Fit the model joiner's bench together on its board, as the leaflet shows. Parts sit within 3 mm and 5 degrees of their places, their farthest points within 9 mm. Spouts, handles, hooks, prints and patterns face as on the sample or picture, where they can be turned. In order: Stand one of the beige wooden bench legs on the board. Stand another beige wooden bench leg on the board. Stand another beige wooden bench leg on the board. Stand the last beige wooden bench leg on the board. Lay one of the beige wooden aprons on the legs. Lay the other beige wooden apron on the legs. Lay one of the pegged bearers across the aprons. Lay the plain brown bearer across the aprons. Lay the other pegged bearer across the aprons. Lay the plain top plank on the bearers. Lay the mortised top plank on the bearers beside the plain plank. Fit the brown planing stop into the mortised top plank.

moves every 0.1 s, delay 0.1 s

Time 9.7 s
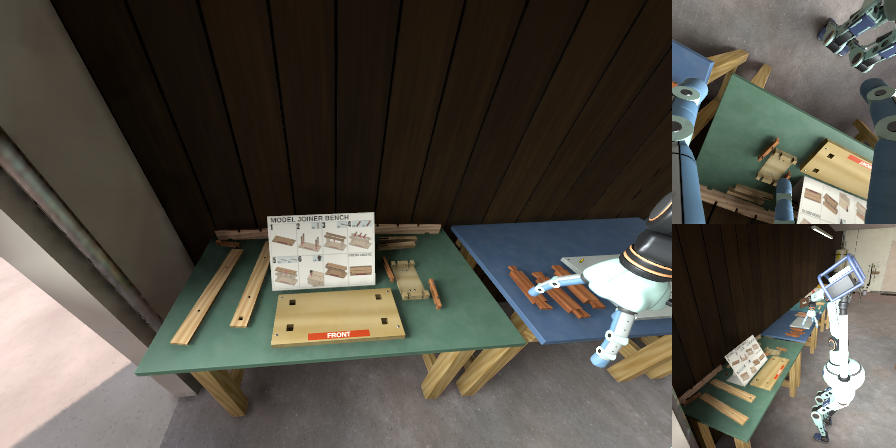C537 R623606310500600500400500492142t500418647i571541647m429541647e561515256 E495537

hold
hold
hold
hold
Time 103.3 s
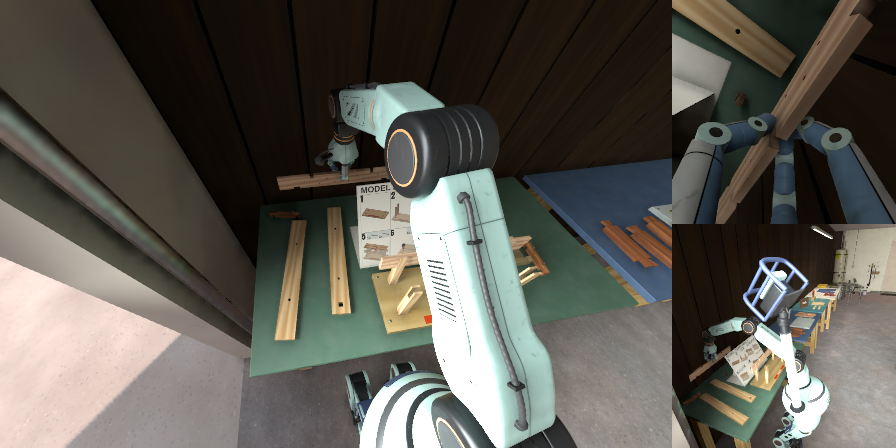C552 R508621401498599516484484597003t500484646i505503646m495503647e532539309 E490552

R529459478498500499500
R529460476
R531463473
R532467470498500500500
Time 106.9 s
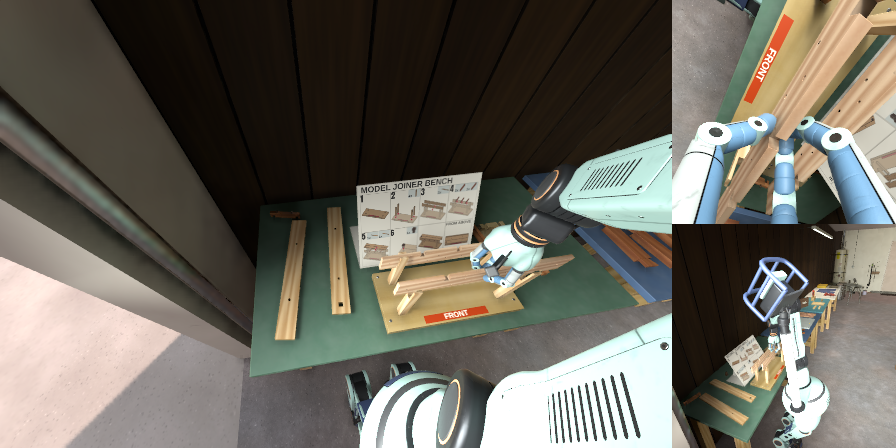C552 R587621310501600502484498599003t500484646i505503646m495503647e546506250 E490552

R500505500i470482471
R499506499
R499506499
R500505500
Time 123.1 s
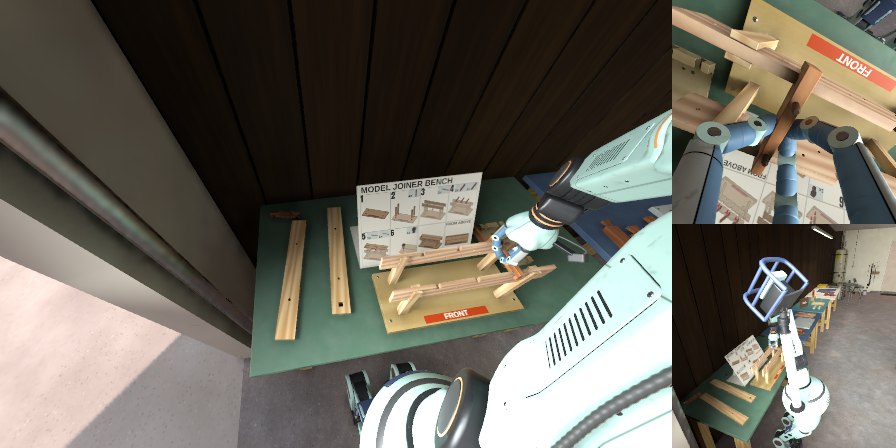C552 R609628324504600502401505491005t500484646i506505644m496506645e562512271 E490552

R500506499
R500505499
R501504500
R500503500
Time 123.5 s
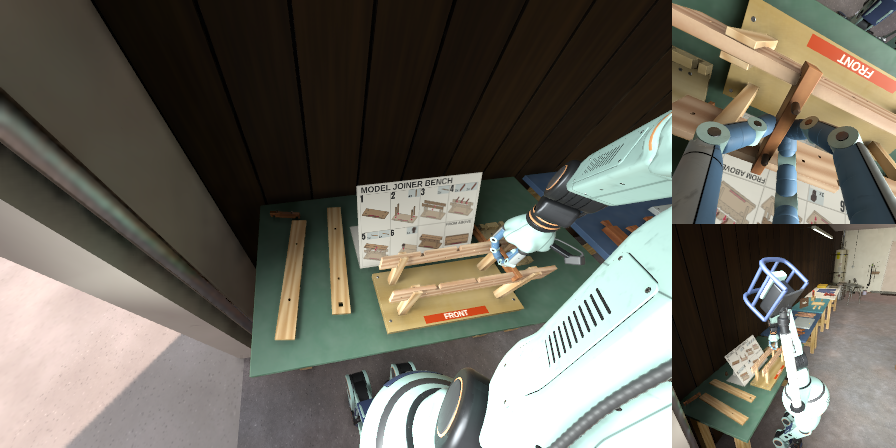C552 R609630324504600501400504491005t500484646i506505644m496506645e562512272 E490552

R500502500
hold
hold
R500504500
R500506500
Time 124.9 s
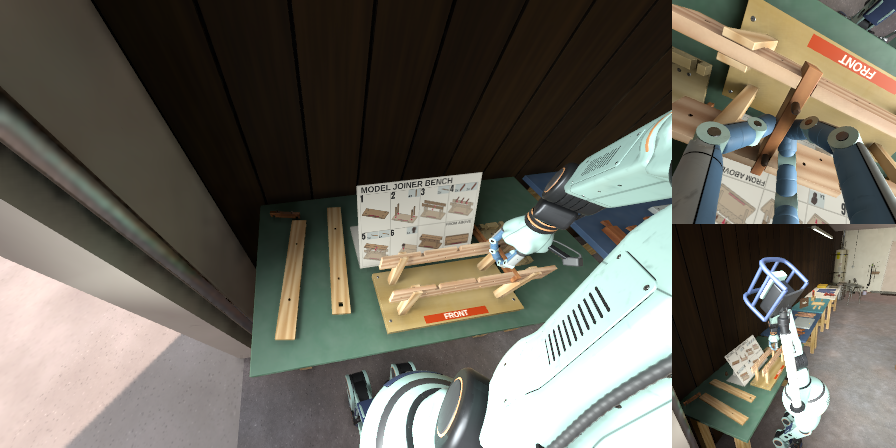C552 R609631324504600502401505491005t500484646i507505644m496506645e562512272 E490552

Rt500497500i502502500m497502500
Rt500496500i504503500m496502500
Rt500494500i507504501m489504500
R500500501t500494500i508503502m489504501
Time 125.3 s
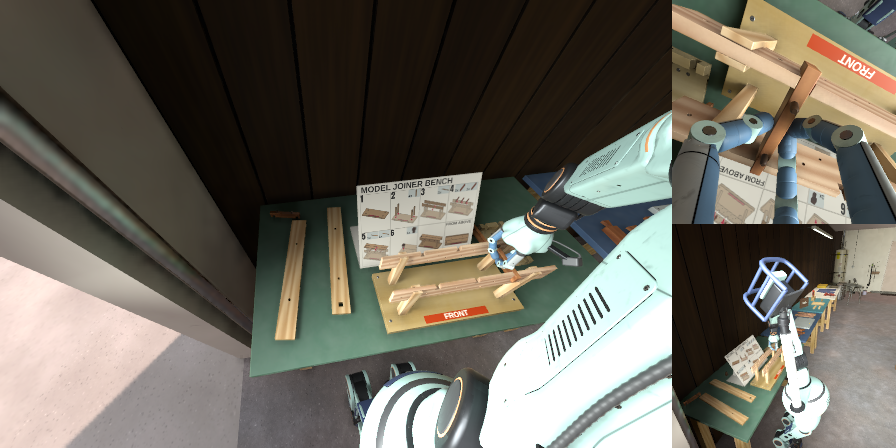C552 R609631324504600501400504491013t500480646i509507644m493508645e563512272 E490552

Rt500499500i507502502m490503501
Rt500503501m495501501
Ri503501501
Rt500502500m498500500
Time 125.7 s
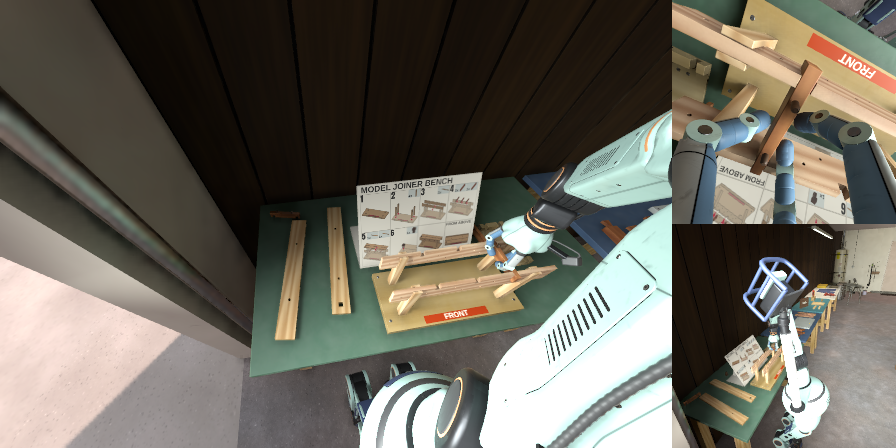C552 R609631324504600501401504491025t500478647i517510646m483511646e563512273 E490552

hold
hold
R500491500m497500501
R500482501t500494500i505503500m493503501
R503478507m495503500
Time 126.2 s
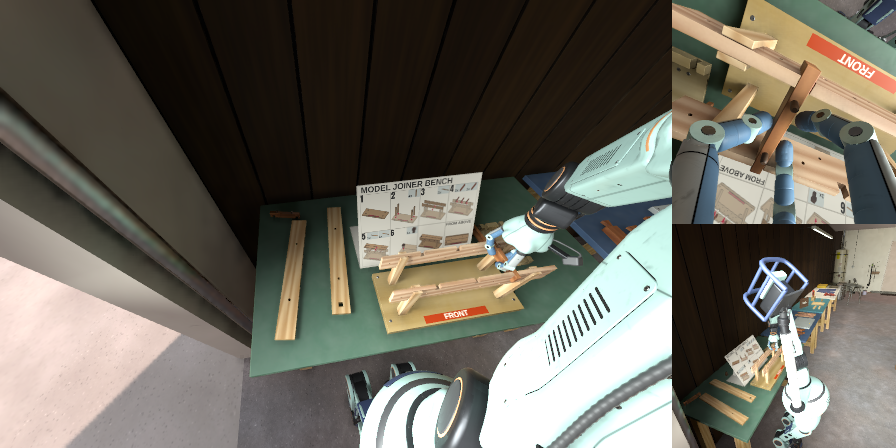C552 R609630324504600501400504491026t500479646i518510646m482511646e562512272 E490552

R508477515499499501500
R516480528499498501500
R522486538499498501500
R525494543499497501500
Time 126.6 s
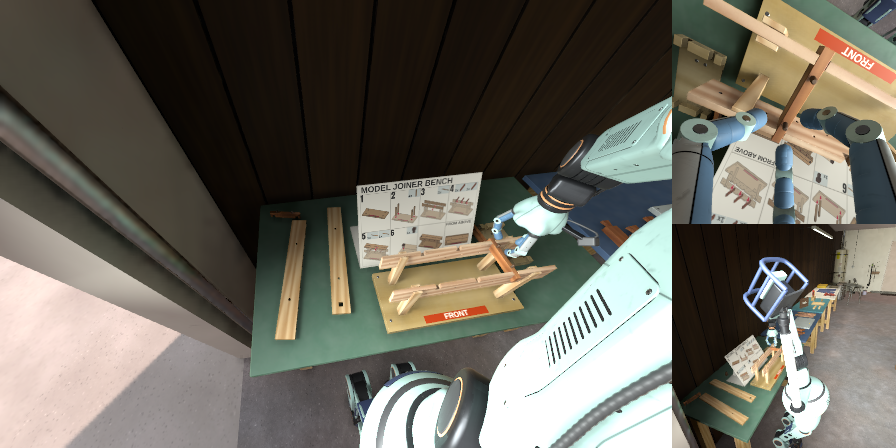C552 R614619333503600501401503489037t500473646i523513646m477513646e565514276 E490552

R525501545500497501500
R523511545500497501500
R521521543
R518530539501498500500
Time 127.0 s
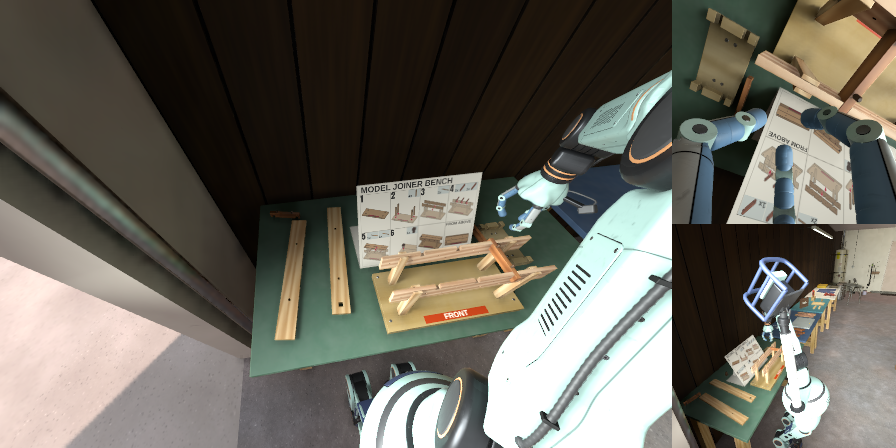C552 R625621352501600499401501485037t500473646i523513646m477514646e576525291 E490552

R516536536501497500500
R513540532501497500500
R510543528501497500500
R507544523501497500500
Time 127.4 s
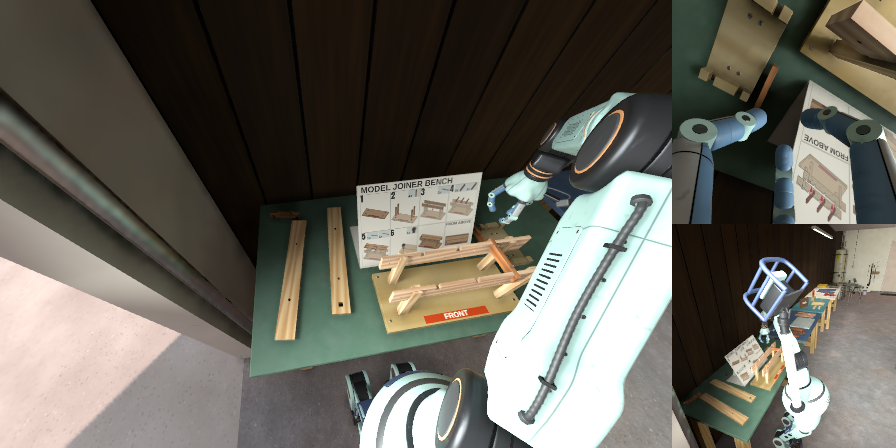C552 R631637367501600499402501481038t500473646i523513646m477514646e585541305 E490552

R506541517500498500500
R504536512500498500500
R502531509
R501525505
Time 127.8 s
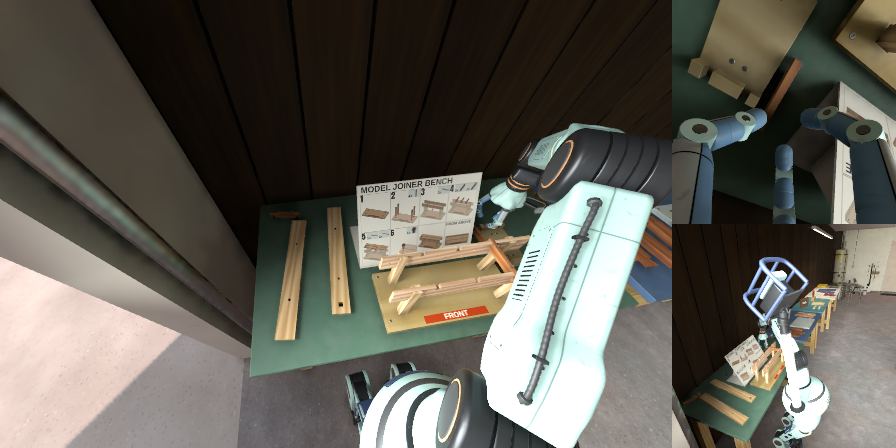C552 R633652373500600498402500478038t500473646i523513646m477514646e588550311 E490552

R501519502
R500511501
hold
hold
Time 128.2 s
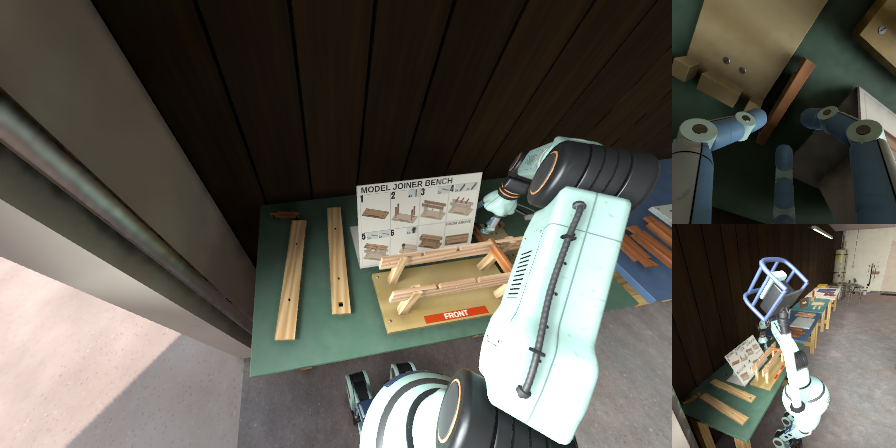C552 R634661375500600499403500478038t500473646i523513646m477514646e590556313 E490552

hold
R501508499501500500500
R502516498
R501520497501499500500
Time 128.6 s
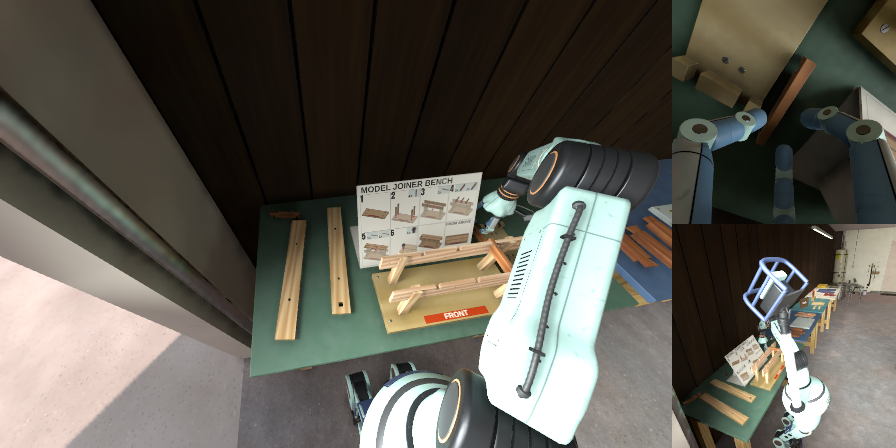C552 R634662375501600500403500478038t500473646i523513646m477514646e590556313 E490552

R500520498
R500516499
R500510500
R500505500
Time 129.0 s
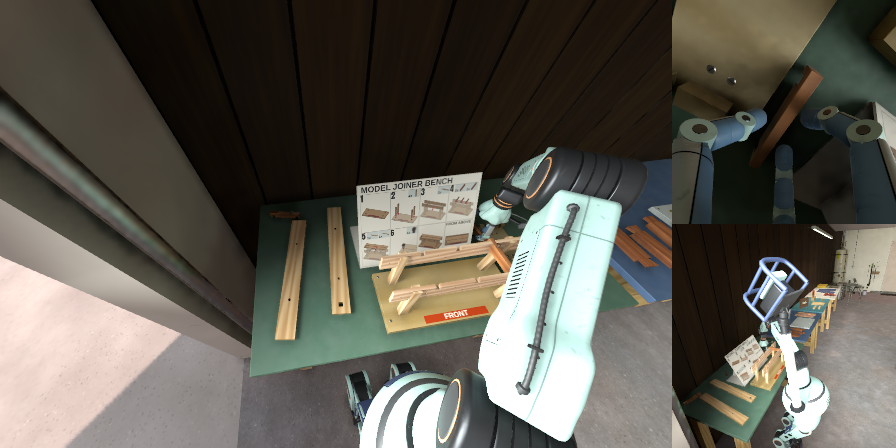C552 R634671374500600500403501477038t500473646i523513646m477514646e591560315 E490552

hold
hold
Rt500504500i496498500m504498500
hold
Rt500504500i496498500
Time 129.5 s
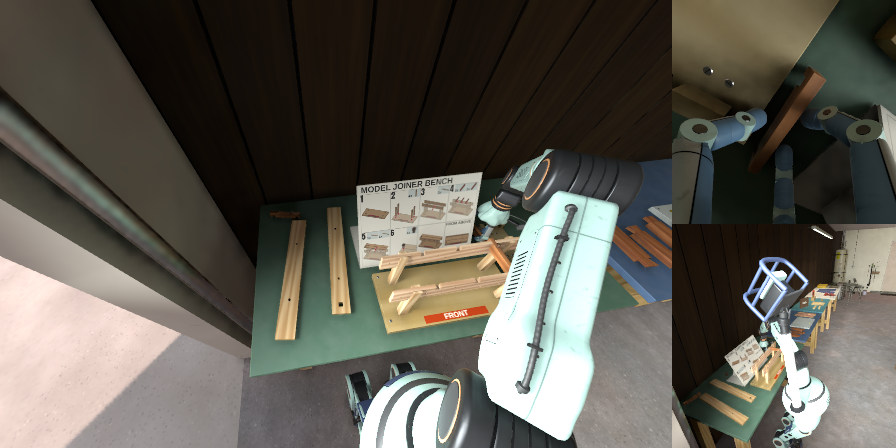C552 R634672374500600501403501477037t500474646i522513646m477513646e591560315 E490552

Rt500504500i496497500m504498500
Rt500504500i496497500m504498500
Rt500504500i496497500m504498500
Rt500504500i496498500m504497500
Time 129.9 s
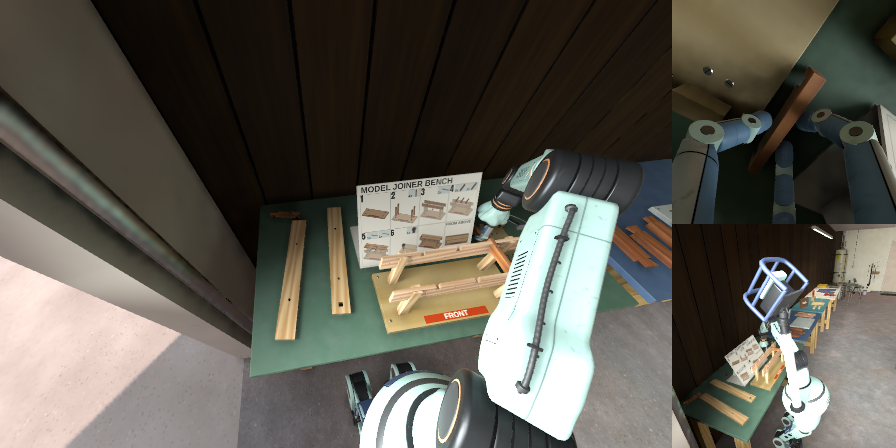C552 R634672374500600501403501477025t500479646i517510647m482511646e591560315 E490552

Rt500504500i496498500m504497500
Rt500504500i496498500m504497500
Rt500499500i495497500m504497500
Rt500499500i500499500m505497500
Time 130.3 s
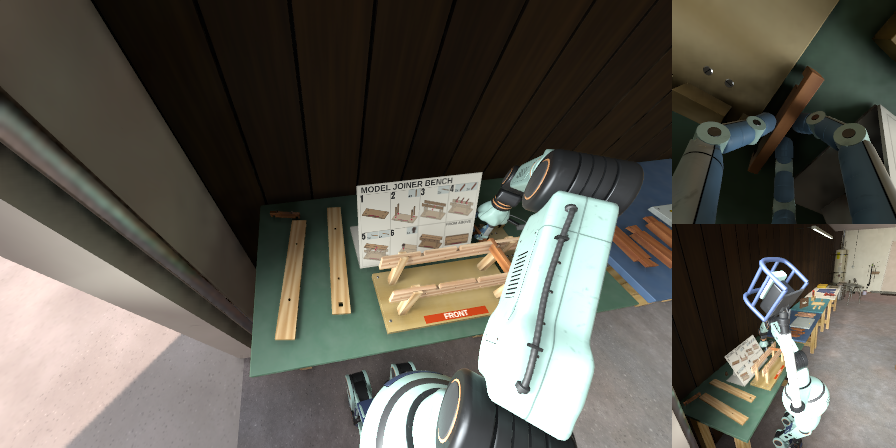C552 R634672374500600501403501477017t500483647i514508647m486509647e591560315 E490552

Rm505497500
Rm505497500
Rm506496499
Rm506496499
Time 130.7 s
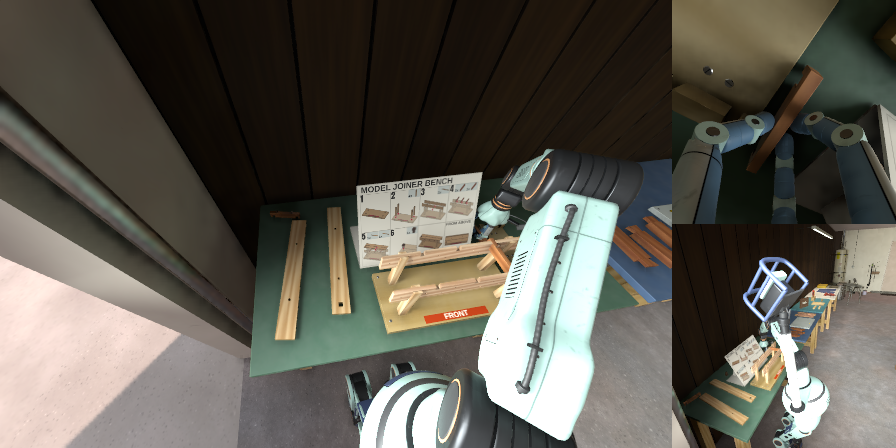C552 R634672374500600501403501477015t500481647i513508647m489507648e591560315 E490552

Rt500502499i498499499m503497498
Rt500513494i485492491m515490489
Rt500523488i473485481m526484478
Rt500529482i469482474m532480469
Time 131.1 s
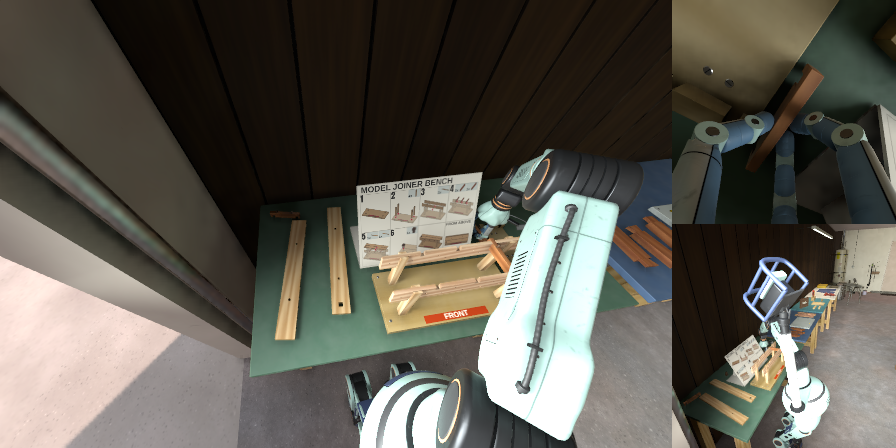C552 R634672374500600501403501477007t500482646i508505644m495505646e591560315 E490552

Rm528480472
Rm529480472
Rt500526484
hold
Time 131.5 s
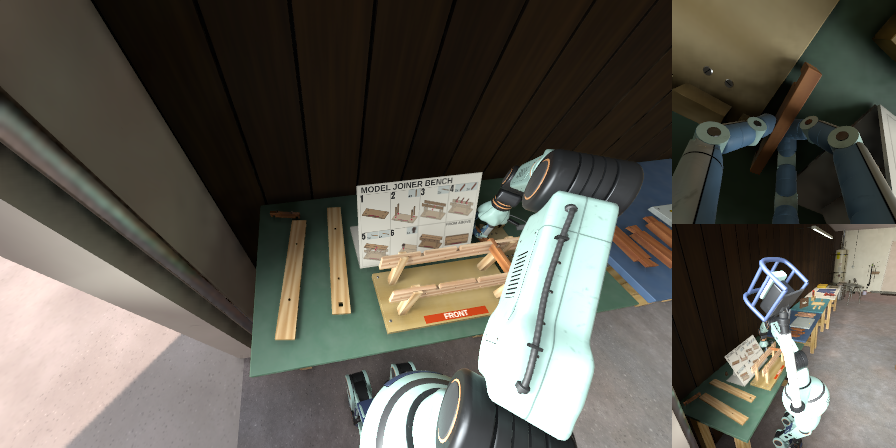C552 R634672374500600501403501477005t500484645i506505643m496506645e591560315 E490552

R500499500
R500491500
R500481499
R500472499
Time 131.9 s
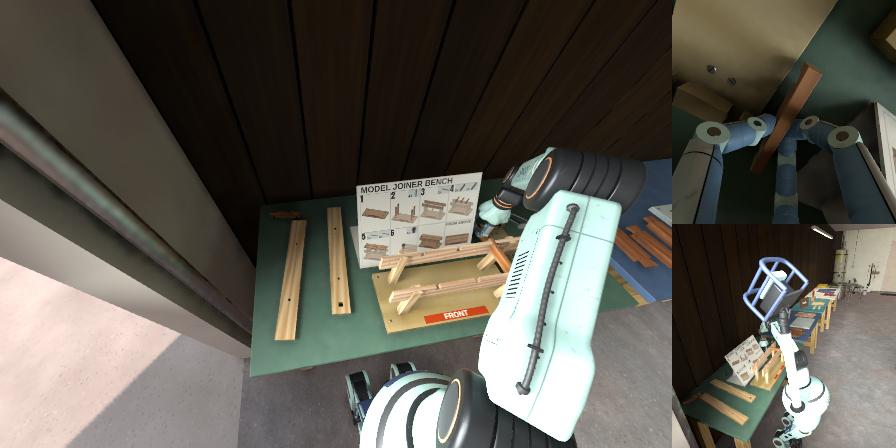C552 R634669374501600501403501477005t500484645i506505643m496506645e591559314 E490552

R500466499
R499458498
R497453495
R493451490500501500500
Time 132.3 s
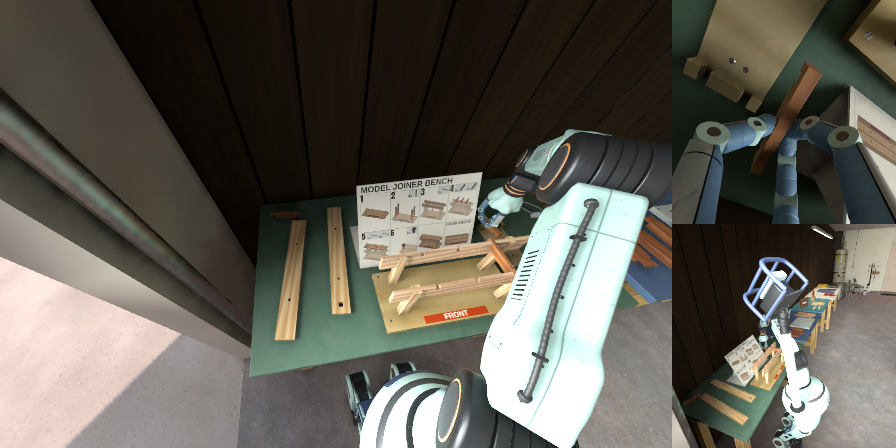C552 R634650373501600501403501477005t500484645i506505643m496506645e588548309 E490552

R491451485500502500500
R489450482500502500500
R487452480500502500500
R484455476500502500500
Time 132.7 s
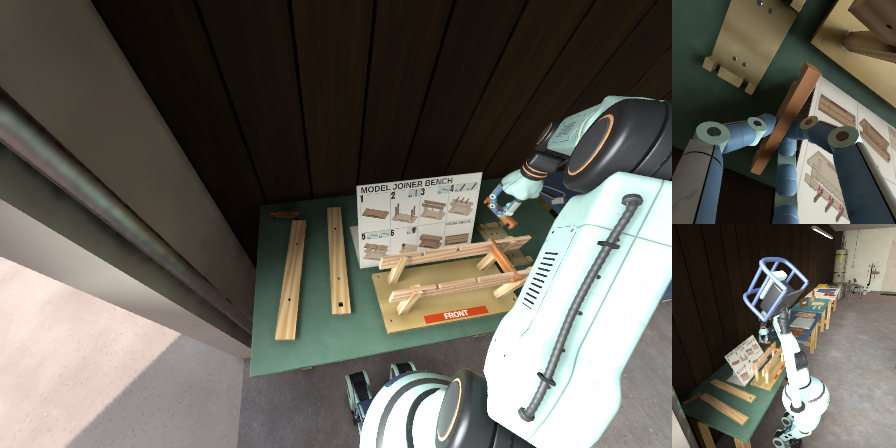C552 R630631367501600502402502479005t500484645i506505643m496506645e583537302 E490552

R480460472499502500500
R475468467499503500500
R470476463
R467485460499502501500
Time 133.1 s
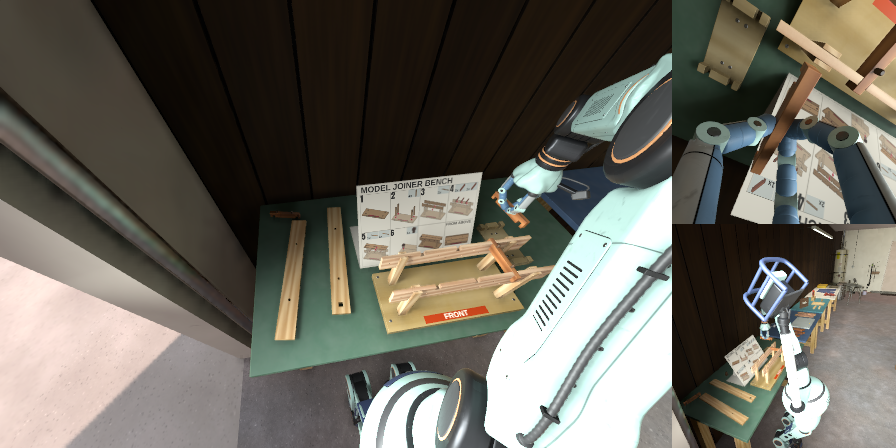C552 R620615354502600502401502483005t500484645i506505643m496506645e573522288 E490552

R466493460499502501500
R465500460499502500500
R465504460499502500500
R465504462500502500500
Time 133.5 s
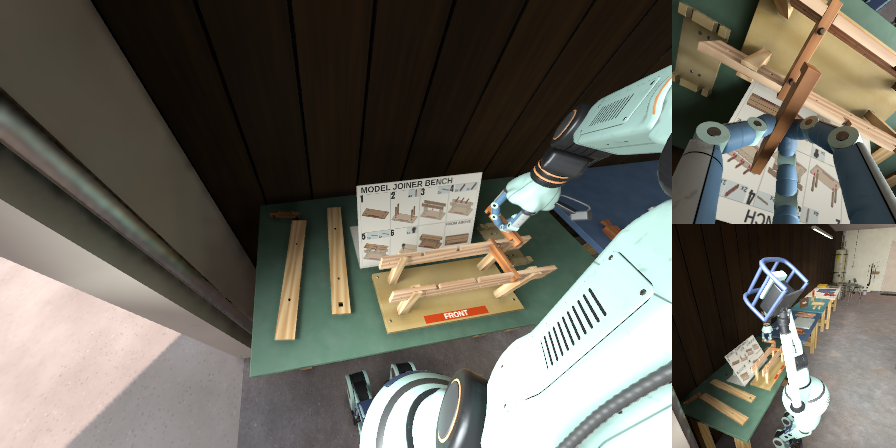C552 R605613336502600502401502486005t500484645i506505643m496506645e560512272 E490552

R465504464500503500500
R466504470499502501500
R468506476499501501500
R477511486
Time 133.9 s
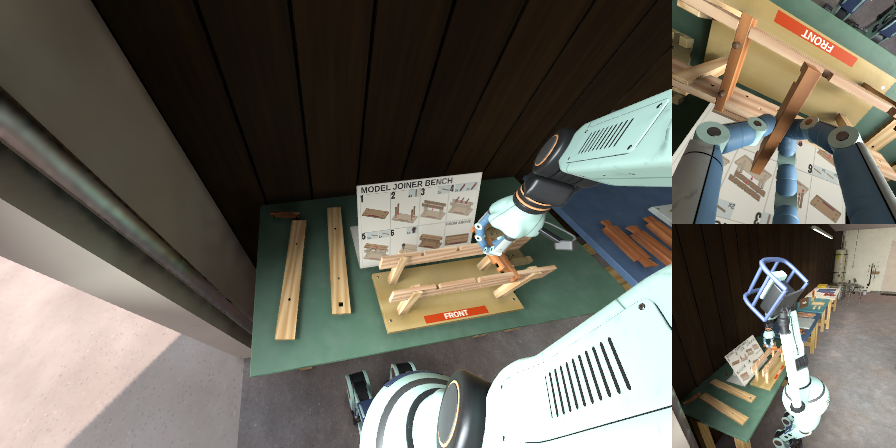C552 R588615321502600502401502489005t500484645i506505643m496506645e549507255 E490552

R486516495499501500500
R494517500
R498515500
R500508500
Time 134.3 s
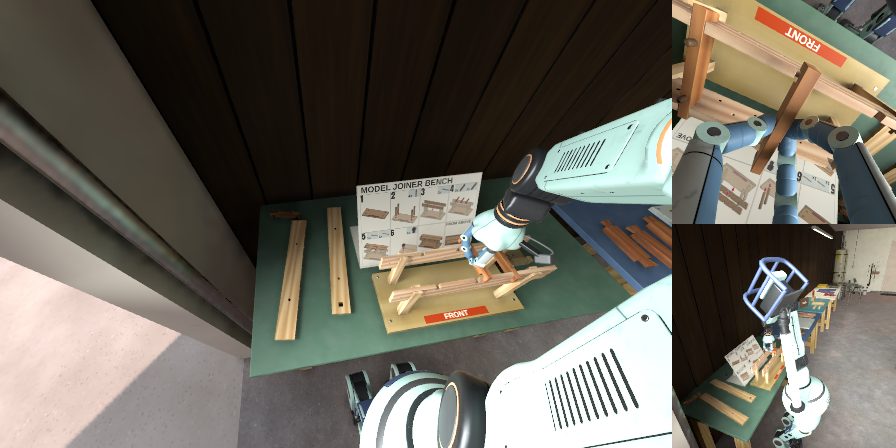C552 R584621319502600501401503490005t500484645i506505643m496506645e549507256 E490552

hold
R500500500
hold
R500501500
R500503501501501500500
R499505502
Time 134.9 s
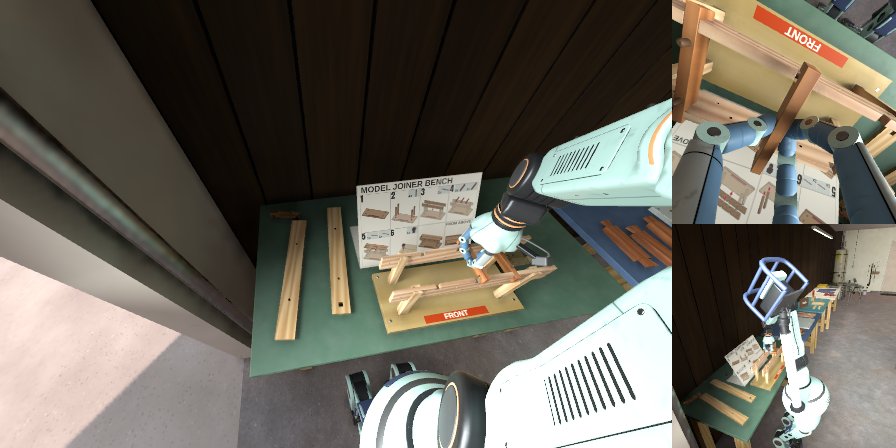C552 R584623319502600501401502490005t500484645i506505643m496506645e550507257 E490552

R499506501501501499500
R500506500
R500506500500500500500
R500507500
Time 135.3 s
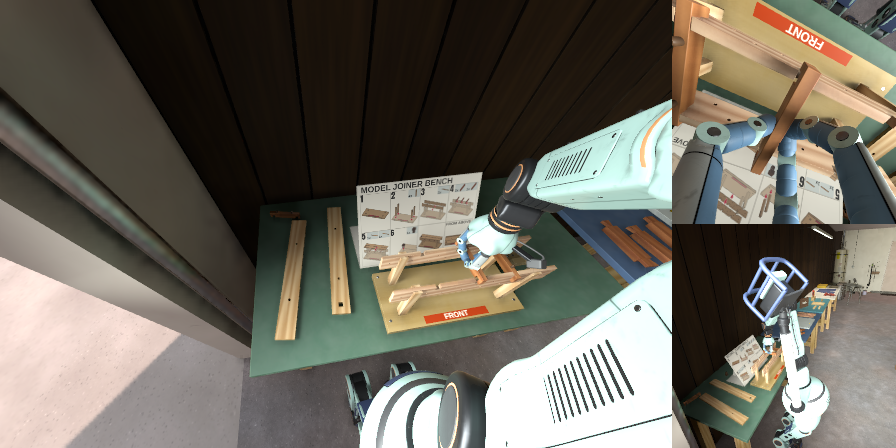C552 R584625320503600502400503492005t500484645i506505643m496506645e550507258 E490552

R500506500
R500505500
R500505500
R500505500
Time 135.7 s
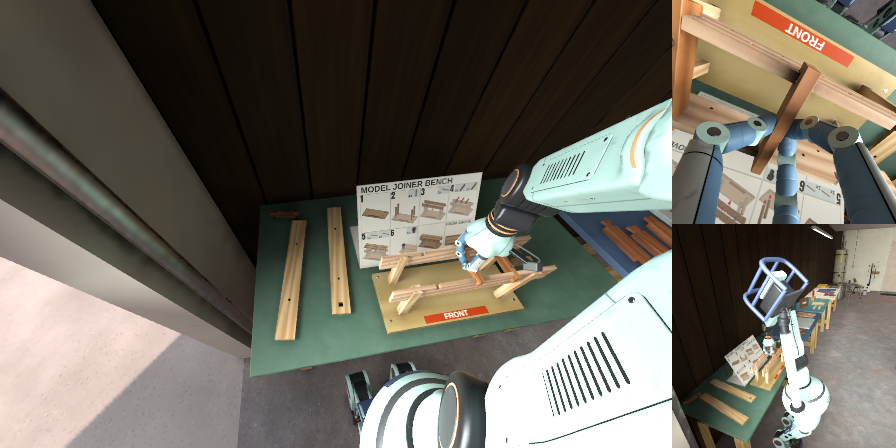C552 R584628320503600502400503492005t500484645i506505643m496506645e551508260 E490552

R500504500
R500504500
R500503499
R500503499
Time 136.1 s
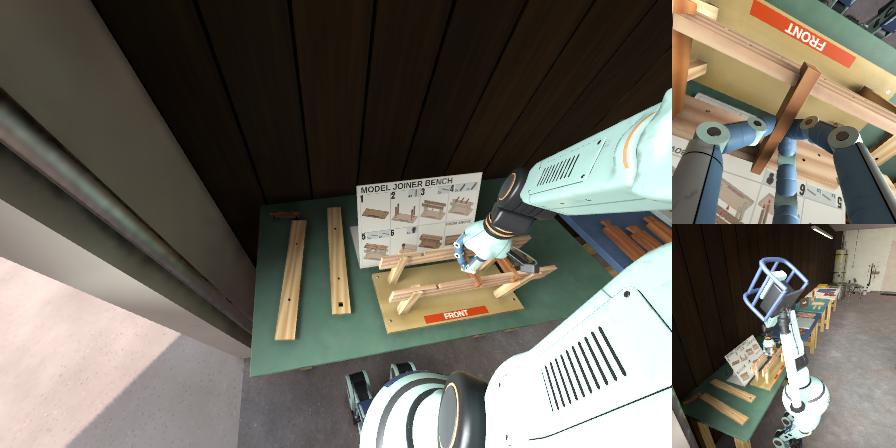C552 R584630320503600502400503492005t500484645i506505643m496506645e552508262 E490552

hold
hold
hold
R500503500
R500505500
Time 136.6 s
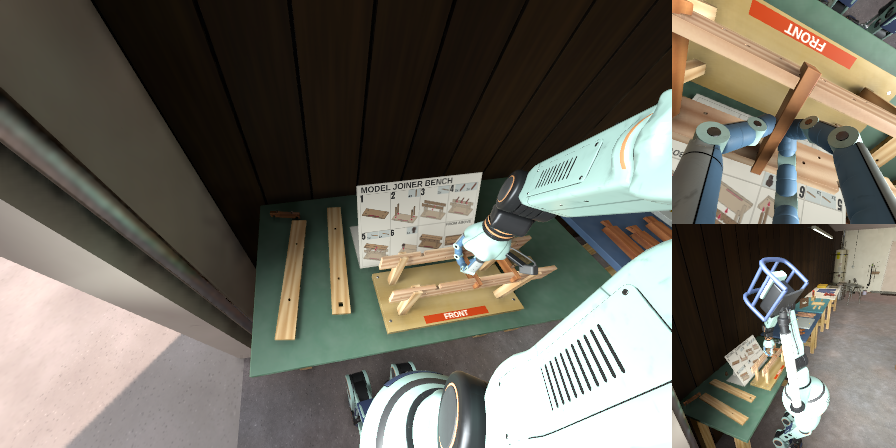C552 R584631320503600502400503492005t500484645i506505643m496506645e552508262 E490552

R500505500i474483477
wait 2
R500502500
R499501500500500501500t500520489i479487484m522484480
R499501500t500507497i492495496m508494495
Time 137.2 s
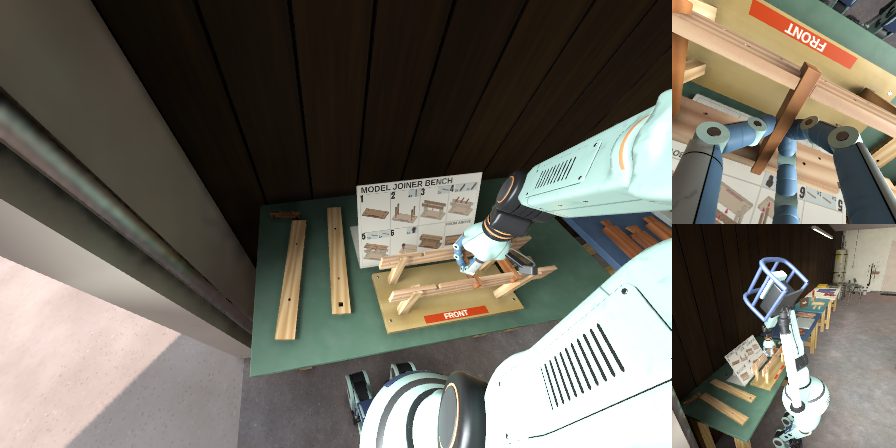C552 R584631320503600502400503492005t500484645i506505643m497506645e552508262 E490552

Rt500499500i501500500m499500500
Rt500497500i503502500m498501500
Rt500496500i504503500m496502500
Rt500494500i507504501m489505500
Rt500494501i507503502m487504501
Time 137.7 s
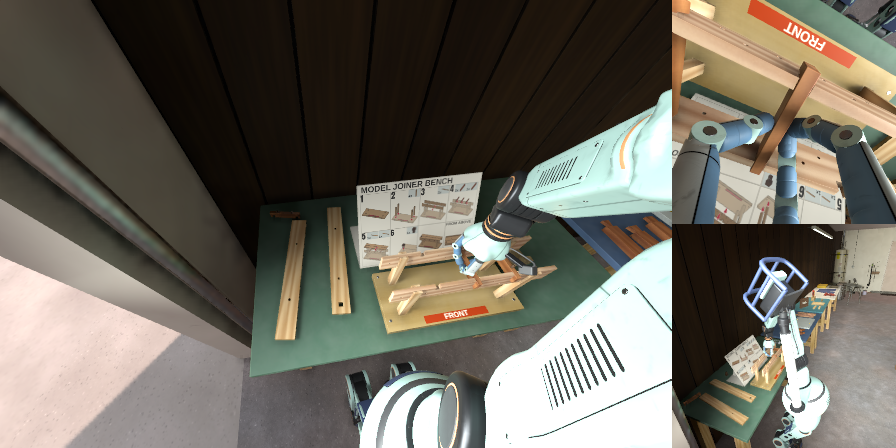C552 R584631320502600502400502492011t500480646i509507644m494507646e552508262 E490552

Rt500498501i507502502m490503501
Rt500502501i505501502
Ri503501501
Rm499500500
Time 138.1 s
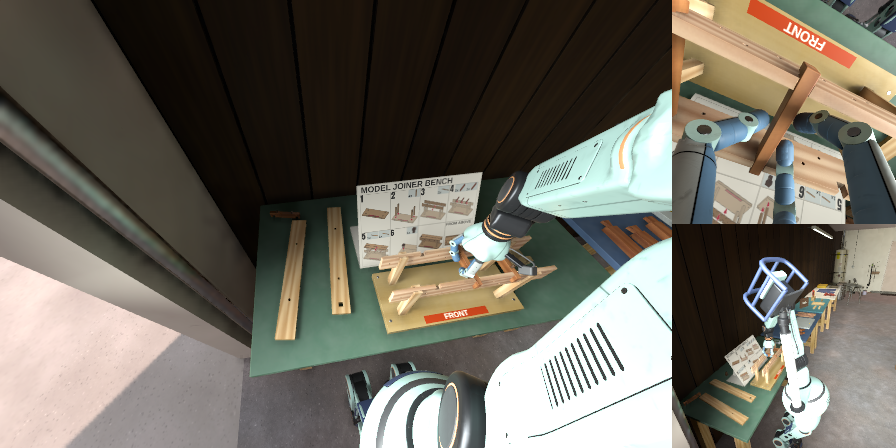C552 R584631320502600502400502492026t500477647i517510646m482511646e552508262 E490552

hold
hold
R500492500
R498483500t500498499i503501500m498501500
R492478500501498501500
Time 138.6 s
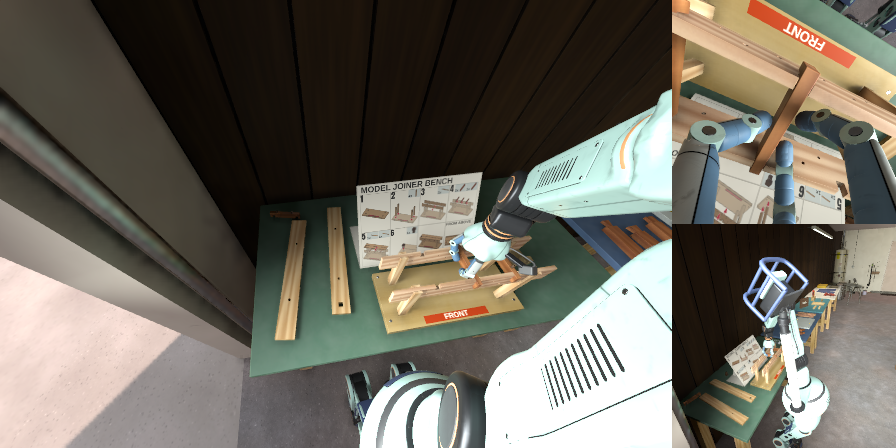C552 R584629320502600503400502492027t500478647i518510646m482511646e551508260 E490552

R483477501501496501500t500498500i502501500
R470480504500493500500
R459485506500490500500
R453489509501488500500
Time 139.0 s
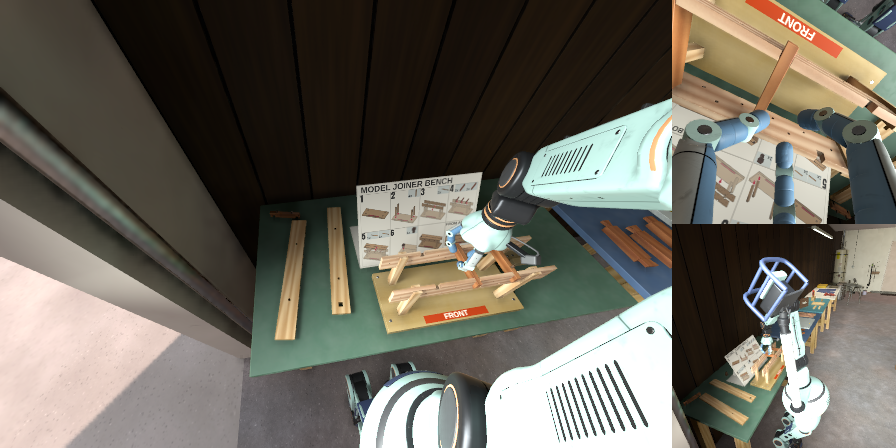C552 R574620321502600504401502484031t500476647i520511646m480512647e548506251 E490552

R451492511501487500500
R450495515501487500500
R450496519501487500500
R451498520501487501500
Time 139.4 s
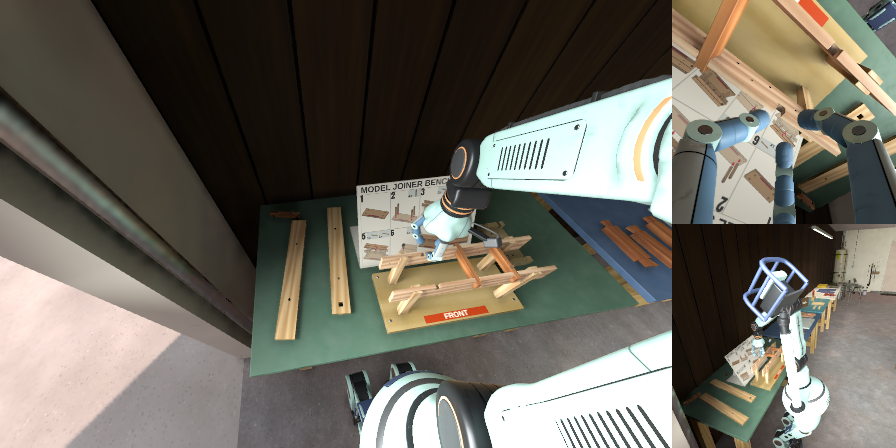C552 R555616326503600505406504467031t500476647i520511646m480512647e548506250 E490552

R451498522501487501500
R452499523501487500500
R451500524501487500500
R452501525501487500500
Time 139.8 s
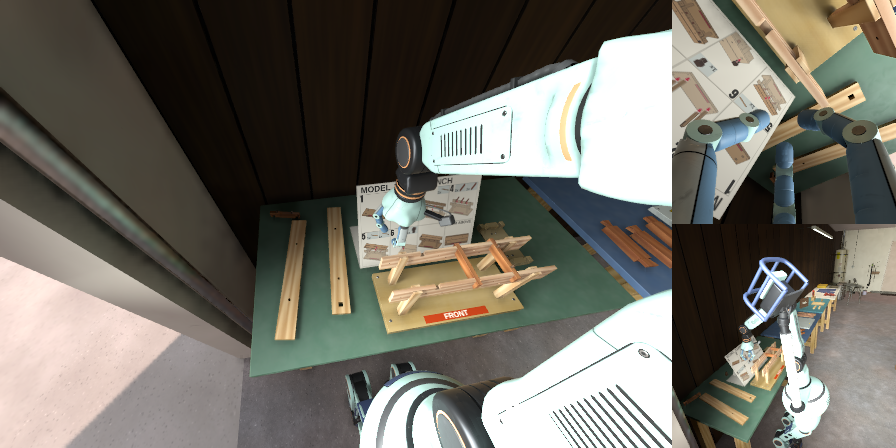C552 R531615336502600507415506448031t500476647i520511646m480512647e546508261 E490552

R453501526502487500500
R453502527502487500500
R453504526501487500500
R454506527501487500500
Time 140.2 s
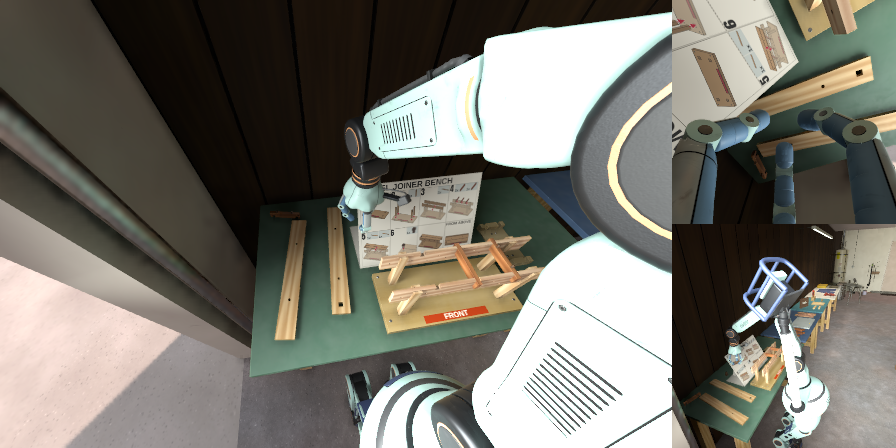C552 R513616346502600509425507434031t500476647i520511646m480512647e541511270 E490552

R455508528502487500500
R456511527502487500500
R456514528502487499500
R458517529502487499500
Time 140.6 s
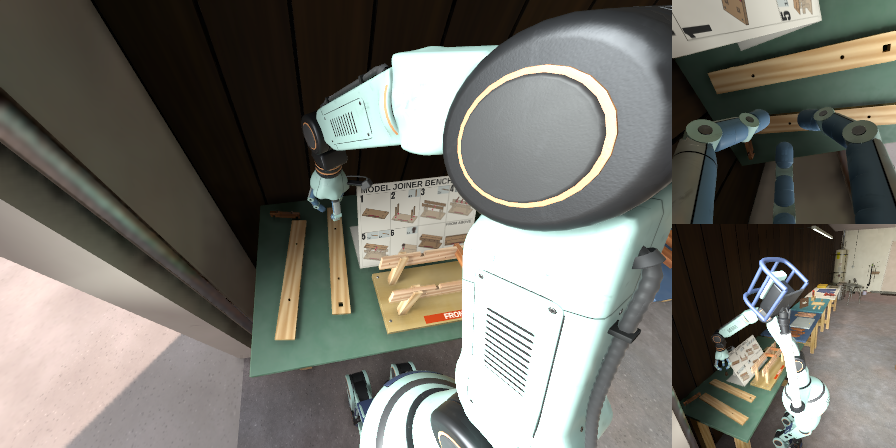C552 R494619358502599510439509421031t500476647i520511646m480512647e531518283 E490552

R460520528501487499500
R462523528501487499500
R463526529502488499500
R465528529502488500500
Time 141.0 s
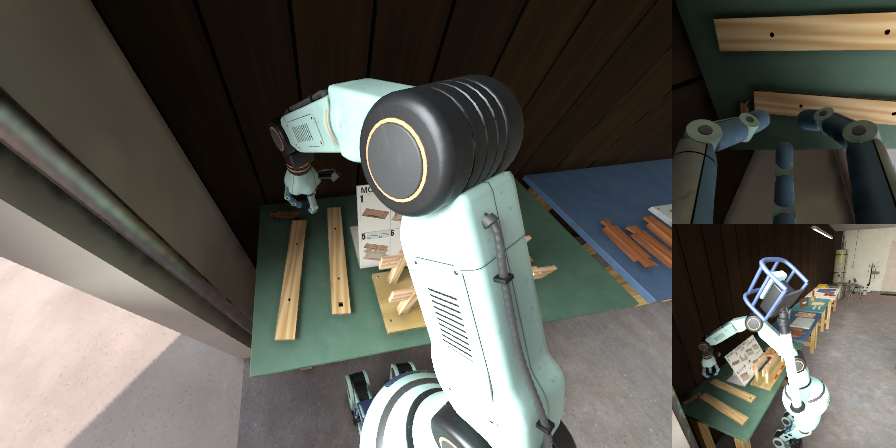C552 R474629372502599512458512410031t500476647i520511646m480512647e516535299 E490552

R466531529502487499500
R468532528502487499500
R469531527502488499500
R472529525502489499500
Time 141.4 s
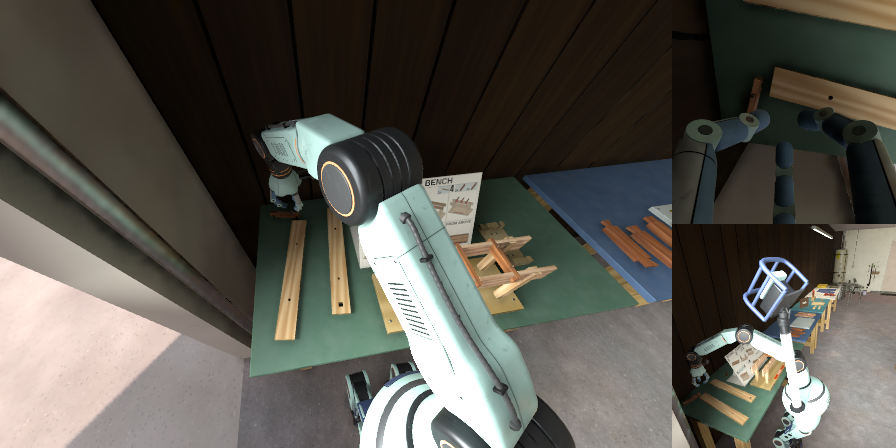C552 R461640383502599514474514404031t500476647i520511646m480512647e508549307 E490552

R475528524502489499500
R479526520502491499500
R484523515501493499500
R491520509501496500500
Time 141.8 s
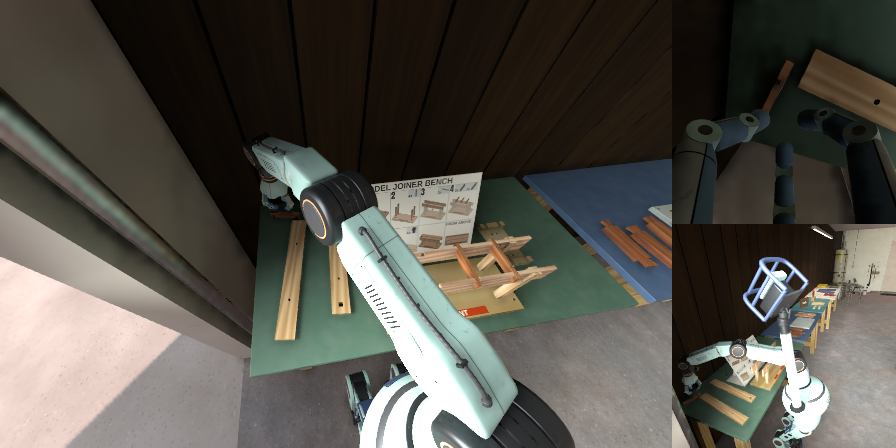C552 R449653393502599516491516402031t500476647i520511646m480512647e498578314 E490552

R497518504
R500511502
hold
hold
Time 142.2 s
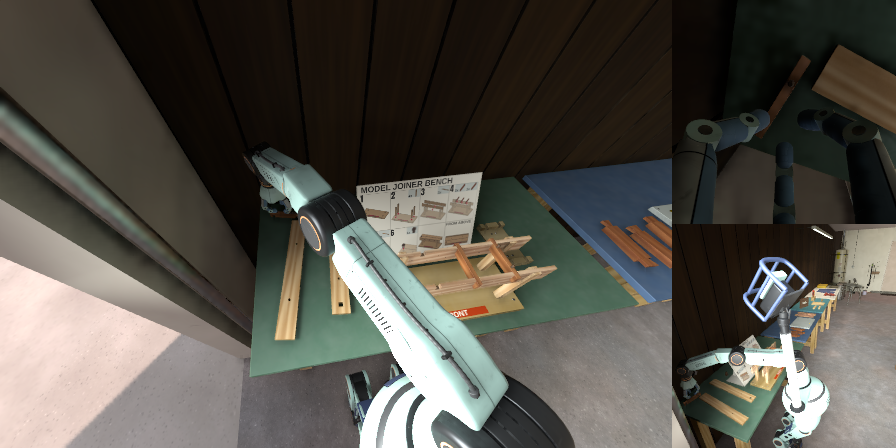C552 R448659395501599516493516402031t500476647i520511646m480512647e497582315 E490552

hold
R501506502
R501513505
R501519506501500500500
